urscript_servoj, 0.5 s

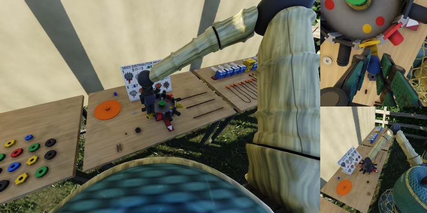R joints 123 19 53 118 110 56 154, 588 33 959, 0 -1 -100, -95 -31 1, 21. Torso joints 646. Base. Head -4 48. Camera 129 -5 1493, 67 -4 -74, -6 -100 0
servoj([2.1493, 0.3267, 0.9264, 2.0593, 1.9274, 0.9818, 2.6916])
rq_move(207)
set_torso([0.646])
set_base([0.000, 0.000, 0.0000])
set_head([-0.0637, 0.8377])

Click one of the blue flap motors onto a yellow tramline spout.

servoj([2.1428, 0.3208, 0.9232, 2.0561, 1.9214, 0.9748, 2.6962])
rq_move(229)
set_base([0.000, 0.000, 0.0003])
